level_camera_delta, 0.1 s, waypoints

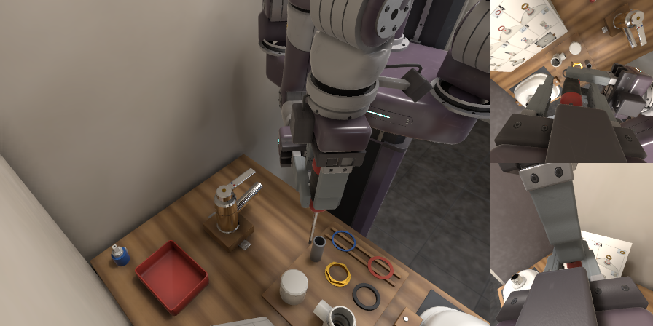R 96 353 281, 2 5 -100, -100 1 -2, 31. L 92 321 281, -1 100 -1, -2 1 100, 60. Base. Camera 725, -2 71 70, 100 3 0

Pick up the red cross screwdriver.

R499500499500500500469 L499500500500500500460 B501500500
